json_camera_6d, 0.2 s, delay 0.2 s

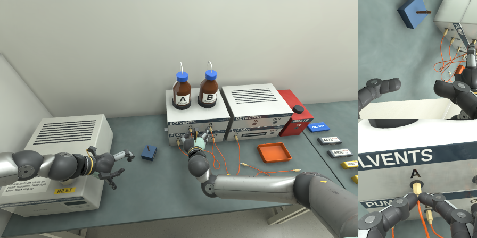R 58 71 815, -5 -42 91, 100 -4 4, 0, tips 0 -8 143, 23 83 143, 0 9 145, -23 83 143. L -202 181 666, 55 20 81, 60 -77 -22, 40, tips 0 29 129, 23 -98 133, 0 -28 131, -23 -101 130. Base. Camera 799, 0 -67 -74
{"right": {"position": [0.058, 0.071, 0.815], "rotation": [-0.021, -0.908, -0.418, 0.998, -0.040, 0.038], "gripper": 0.000, "thumb": [0.000, -0.008, 0.143], "index": [0.023, 0.083, 0.143], "middle": [0.000, 0.009, 0.145], "ring": [-0.023, 0.083, 0.143]}, "left": {"position": [-0.202, 0.181, 0.666], "rotation": [-0.577, -0.607, 0.547, 0.600, -0.769, -0.221], "gripper": 0.040, "thumb": [0.000, 0.029, 0.129], "index": [0.023, -0.098, 0.133], "middle": [0.000, -0.028, 0.131], "ring": [-0.023, -0.101, 0.130]}, "base": [0.000, 0.000, 0.000]}

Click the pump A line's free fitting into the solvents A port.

{"right": {"position": [0.060, 0.073, 0.815], "rotation": [-0.017, -0.901, -0.434, 0.998, -0.038, 0.039], "gripper": 0.000, "thumb": [0.000, -0.005, 0.142], "index": [0.023, 0.092, 0.137], "middle": [0.000, 0.000, 0.142], "ring": [-0.023, 0.092, 0.137]}, "left": {"position": [-0.203, 0.179, 0.671], "rotation": [-0.577, -0.605, 0.549, 0.599, -0.770, -0.219], "gripper": 0.040, "thumb": [0.000, 0.029, 0.129], "index": [0.023, -0.103, 0.129], "middle": [0.000, -0.028, 0.131], "ring": [-0.023, -0.103, 0.130]}, "base": [0.001, 0.000, 0.001]}
